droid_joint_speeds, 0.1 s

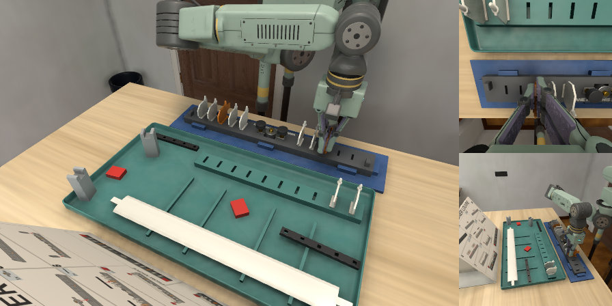R joints 30 108 -70 128 -63 94 96, 490 218 54, 0 0 -100, 12 -99 0, 2. Torso joints 577. Base. Camera 1009 312 468, -61 -42 -67, -55 83 -2

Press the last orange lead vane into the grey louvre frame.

[0.00, 0.00, -0.01, 0.00, -0.01, 0.00, 0.00, 0.86, 0.003, 0.000, 0.000, 0.00]
